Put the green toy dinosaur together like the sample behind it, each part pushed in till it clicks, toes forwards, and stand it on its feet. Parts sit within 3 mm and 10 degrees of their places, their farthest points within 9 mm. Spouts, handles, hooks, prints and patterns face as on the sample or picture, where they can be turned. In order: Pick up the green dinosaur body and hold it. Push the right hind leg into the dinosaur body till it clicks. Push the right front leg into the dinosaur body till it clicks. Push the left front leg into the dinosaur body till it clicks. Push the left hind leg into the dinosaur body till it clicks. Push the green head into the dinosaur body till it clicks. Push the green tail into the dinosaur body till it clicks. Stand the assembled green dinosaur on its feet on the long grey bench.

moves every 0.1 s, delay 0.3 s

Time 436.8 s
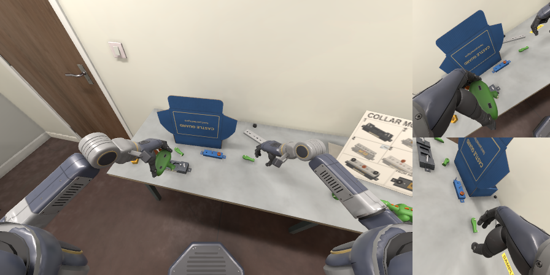C549 R566650346500600503451498587043t515517625i524576626m506576626r490540566l479539560e614602251 L455620324517599498470503405096t514513623i520399626m504403627r487401623l472403606e385599252 E500549

R491504505500505500500 L480488496503495506500
L490494498502498503500
hold
hold
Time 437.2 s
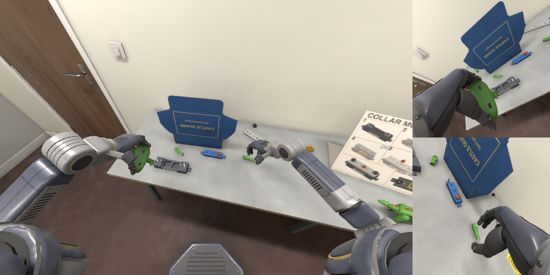C549 R558653350501600502462498593043t515517625i524576626m506576626r490540566l479539560e609606258 L440612323503600508482508402096t514513623i520399626m504403627r487401623l472403606e381593243 E500549

L501499499
Lt501469505r500503500
hold
Le499496502
R501499499 L501499499
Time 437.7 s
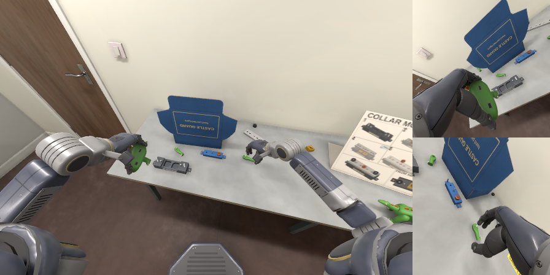C549 R558653351500600502463498593043t515517625i524576626m506576626r490540566l479539560e608607258 L438611323501600509483509402096t514513623i520399626m504403627r487401623l472403606e381592242 E500549

hold
hold
hold
B500502499
